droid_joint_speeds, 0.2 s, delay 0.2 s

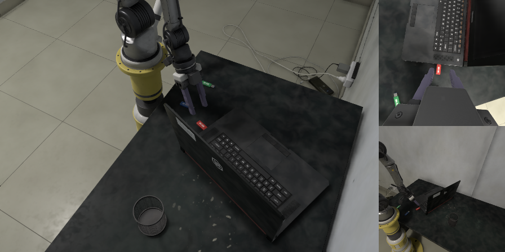R joints 11 -18 60 129 17 -15 -7, 249 -65 114, 38 -14 -92, -35 -94 0, 40. Camera 532 -625 886, -29 51 -81, 88 48 -1

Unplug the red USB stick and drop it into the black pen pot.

[-0.13, 0.08, 0.15, -0.09, 0.02, -0.14, 0.07, 0.50]
